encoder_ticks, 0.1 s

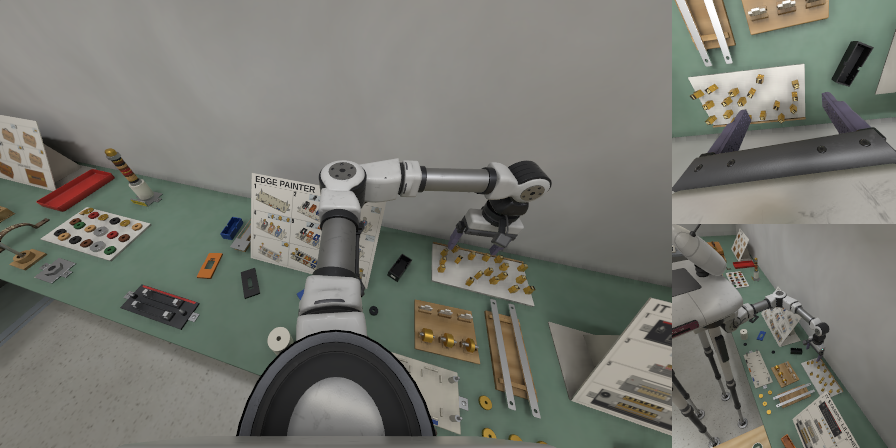R joints -3 92 88 98 87 92 -85, 605 -374 180, 0 0 -100, 17 99 0, 100. Torso joints 676. Base. Head 0 49. Camera 248 0 684, 66 0 -75, 0 -100 0
2009,3096,3048,3165,3042,3094,1079,100,676,0,0,2048,2048,2603

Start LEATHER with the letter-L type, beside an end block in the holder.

2120,3090,3064,3030,3058,3077,1143,100,676,0,0,2048,2047,2603
